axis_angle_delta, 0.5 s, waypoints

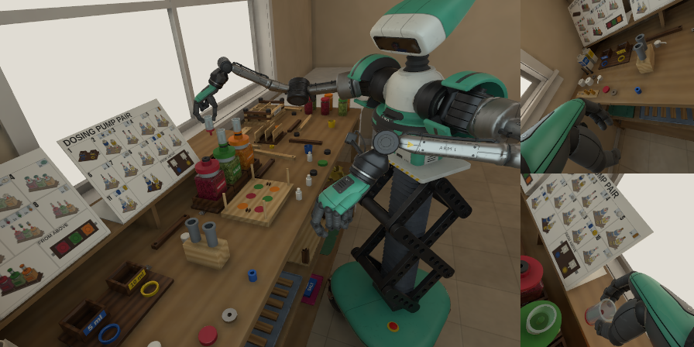R 650 -413 279, -1 0 -100, 99 -16 -1, 28, tips 15 23 124, 23 67 125, 6 66 125, -10 42 56, -22 42 51. L 465 316 206, -1 0 -100, -100 1 1, 38, tips 15 -20 125, 24 -73 125, 7 -73 126, -10 -40 66, -21 -39 60. Base. Camera 735 817 670, -19 -85 -48, -96 27 -10

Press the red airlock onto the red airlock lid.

right position: 4.9 14.8 0.7; rotation: -0.04 -0.05 1.00 8.4; gripper: 1.3; thumb: 0.2 2.4 -0.7; index: -0.2 -1.3 -0.4; middle: 0.0 -1.2 -0.4; ring: 0.0 0.0 0.0; little: 0.0 0.0 0.0
left position: -0.1 0.0 0.0; gripper: 3.8; thumb: 0.0 0.0 0.0; index: 0.0 0.0 0.0; middle: 0.0 0.0 0.0; ring: 0.0 0.0 0.0; little: 0.0 0.0 0.0
base: 0.0 0.0 0.0
